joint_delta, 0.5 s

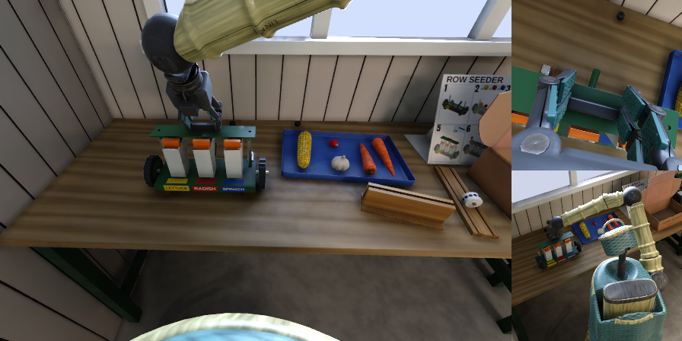R joints 137 -5 75 101 104 60 84, 561 355 200, 46 18 -87, 36 -93 -1, 64. Torso joints 419. Base. Camera 128 32 494, 69 28 -67, 38 -93 0

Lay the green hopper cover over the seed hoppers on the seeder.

R495493488508489486514491 B500500500
